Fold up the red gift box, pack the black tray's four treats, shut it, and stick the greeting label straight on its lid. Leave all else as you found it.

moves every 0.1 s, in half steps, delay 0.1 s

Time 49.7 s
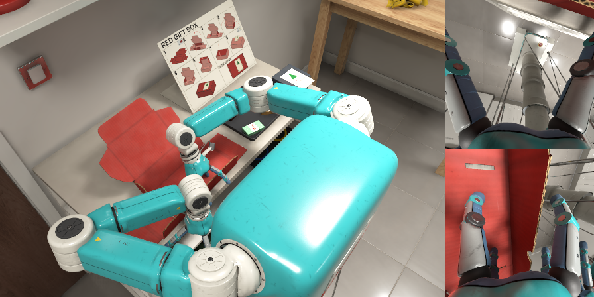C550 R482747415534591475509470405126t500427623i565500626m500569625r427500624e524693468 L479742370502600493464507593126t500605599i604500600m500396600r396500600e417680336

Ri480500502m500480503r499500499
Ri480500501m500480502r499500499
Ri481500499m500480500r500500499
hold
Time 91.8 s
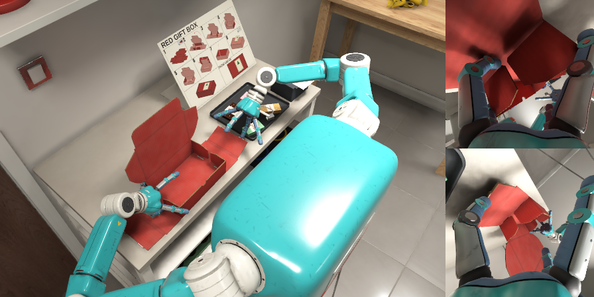C550 R506732462452565441460424449123t500436624i598500607m500573623r402500606e603689492 L449744405544569557421499562126t500595609i546500622m500416618r416500617e420705302

R485490476502498499500t500521501
R495506491506500492500t500500499
R509514508511500491500t500476496
R517524517511500491500t500469496
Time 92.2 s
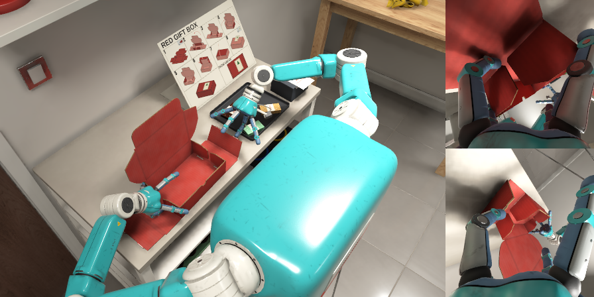C550 R503730460455569444457428446099t500460625i598500607m500573623r402500606e599686493 L449744405544569557421499562126t500595609i546500622m500416618r416500617e420705302

R514536517509500492500t500462490
R509538514506500495500t500480494 Li505500502
R505524506t500501500
R503506503502500499500t500515505
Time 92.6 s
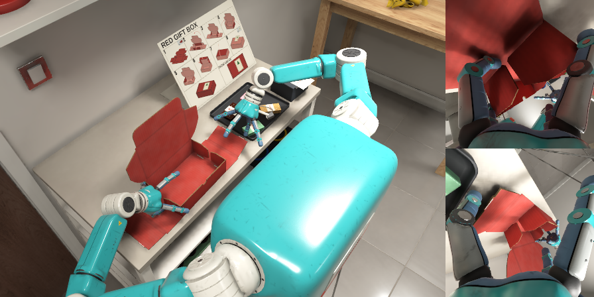C550 R506737463459576449453435441126t500421618i598500607m500573623r402500606e599686493 L449744405544569557421499562126t500595609i546500622m500417619r416500617e420705302

Rt500523506 Li510500501
Rt500511503 Lt500497502i514500500
R500498500t500501500 Li518500499
R494508500498498501500t500493498
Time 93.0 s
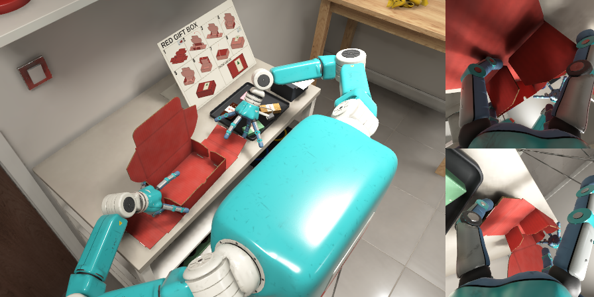C550 R507738463460577450452436440120t500439624i598500607m500573623r402500606e600686493 L449744405544569557421499561126t500594609i544500623m500419620r416500617e420705303

R489518499495496504500
R489512496489498509500t500497500
R491502492485500513500
R492494488483500511500t500501500
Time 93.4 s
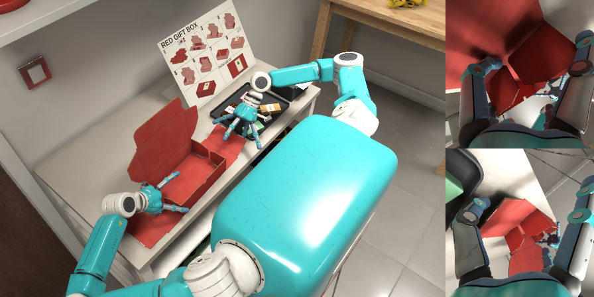C550 R505741463458573446456432442125t500434622i598500607m500573623r402500606e598690493 L449744405544569557421499561126t500593610i545500623m500419620r416500617e420705303

R494490490485500510500t500501500
R496480495489500509500
R500470497492500506500
R499464496495500504500t500503501e503484503
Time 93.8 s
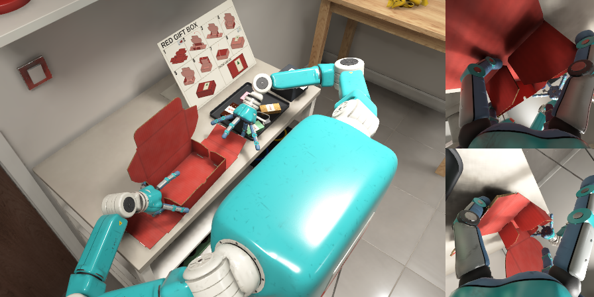C550 R503738461453563439462423450125t500435623i598500607m500573623r402500606e600694492 L449744405544569557421499561126t500593610i545500623m500419620r416500617e420705303

R495462491t500506501
R487460485503500497500t500508500
R483464477506500495500
R477470470508500494500t500505499
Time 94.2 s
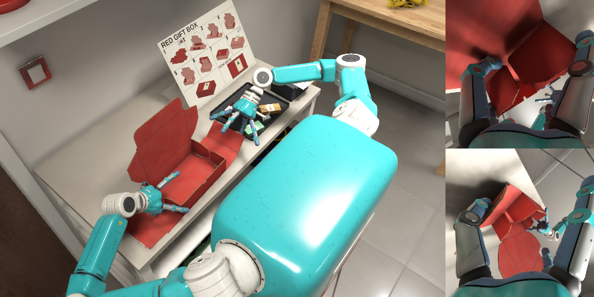C550 R502730459452562438462422451121t500439623i598500607m500573623r402500606e599690493 L449744405544569557421499561126t500593610i545500623m500419620r416500617e420705303

R473476465509500492500t500502499
R471484459512500492500t500499499
R468492456512500492500t500496500
R469498458t500494501
